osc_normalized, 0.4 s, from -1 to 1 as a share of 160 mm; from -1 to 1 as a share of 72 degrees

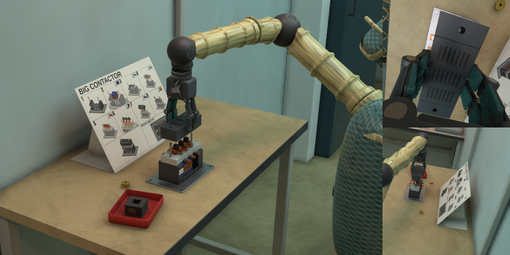R 681 98 186, 0 -1 -100, 100 -8 0, 57. Camera -102 1670 937, 39 -83 -40, -90 -44 1

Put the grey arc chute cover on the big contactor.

[0.000, 0.005, -0.046, 0.000, 0.000, 0.000, 0.19]
